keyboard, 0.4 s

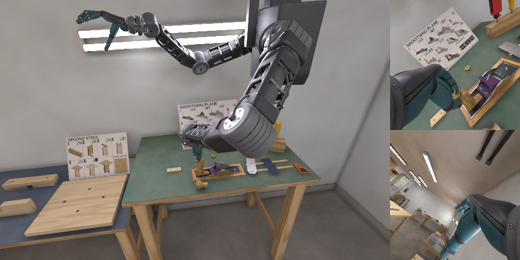R -391 -19 778, -78 57 -27, -54 -82 -19, 96, tips 15 -12 123, 21 106 124, 4 106 125, -13 107 122. L -9 554 737, 2 100 -1, -12 -1 -99, 24, tips 15 -28 124, 21 -66 125, 4 -67 125, -12 -67 122. Base. Camera 680, -3 47 88, 100 5 0

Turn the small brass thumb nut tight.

L> d2 w1 k1 q33
